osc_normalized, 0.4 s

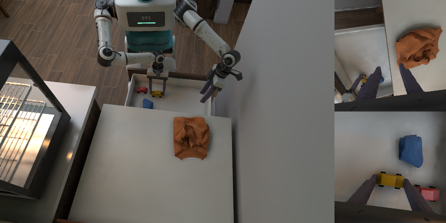R 352 49 617, 32 -5 -94, -15 -99 0, 74. L 562 288 881, 12 -35 -93, 98 -11 17, 50. Base. Camera 1189 69 1829, -49 3 -87, 3 100 1

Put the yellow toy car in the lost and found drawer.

[-0.002, -0.003, -0.038, 0.000, 0.000, 0.000, -0.10, 0.000, 0.000, 0.000, 0.000, 0.000, 0.000, 0.21, 0.000, 0.000, 0.000]
